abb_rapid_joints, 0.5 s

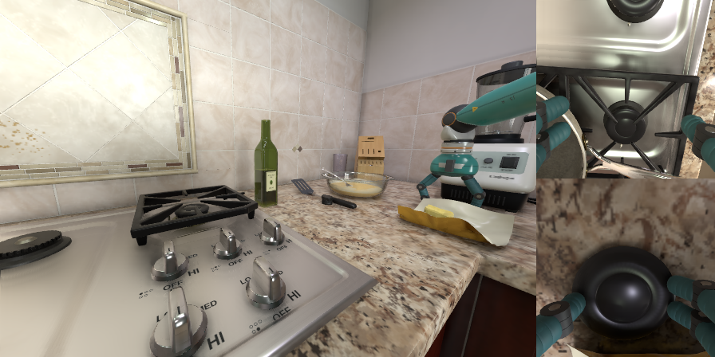R joints 42 99 -58 58 -67 75 -34, 315 -728 22, 0 0 -100, -100 -5 0, 66, tips 0 -41 145, 12 41 146, -12 42 146. L joints 97 80 -66 96 -73 103 -139, 445 321 221, 0 0 -100, -100 0 0, 90, tips 0 54 146, 12 -53 147, -12 -53 147. Torso joints 485. Base. Head -33 10. Camera 186 -50 188, 82 -54 -18, -55 -84 0
T_ROB_R: MoveAbsJ [41.5,99.4,-57.7,57.7,-67.4,75.4,-33.9], vmax, fine, tool0;
T_ROB_R: g_MoveTo 65.8;
T_ROB_R: Set_thumb [0.0,-41.5,145.4];
T_ROB_R: Set_index [11.5,41.1,146.5];
T_ROB_R: Set_middle [-11.5,41.7,146.4];
T_ROB_L: MoveAbsJ [97.1,79.6,-66.0,96.0,-73.3,103.2,-138.9], vmax, fine, tool0;
T_ROB_L: g_MoveTo 90.0;
T_ROB_L: Set_thumb [0.0,54.0,145.6];
T_ROB_L: Set_index [11.5,-53.1,146.9];
T_ROB_L: Set_middle [-11.5,-53.1,146.9];
Set_torso [485.1];
Set_base [0.0,0.0,0.0];
Set_head [-33.1,10.4];

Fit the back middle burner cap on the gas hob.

T_ROB_R: MoveAbsJ [43.4,98.6,-57.1,53.6,-68.2,78.4,-36.3], vmax, fine, tool0;
T_ROB_R: g_MoveTo 50.8;
T_ROB_R: Set_thumb [0.0,-19.4,141.4];
T_ROB_R: Set_index [11.5,21.1,143.5];
T_ROB_R: Set_middle [-11.5,21.7,143.4];
T_ROB_L: MoveAbsJ [97.2,79.8,-65.9,96.2,-73.2,103.2,-138.9], vmax, fine, tool0;
T_ROB_L: g_MoveTo 90.7;
T_ROB_L: Set_thumb [0.0,54.8,145.5];
T_ROB_L: Set_index [11.5,-52.8,146.7];
T_ROB_L: Set_middle [-11.5,-52.8,146.8];
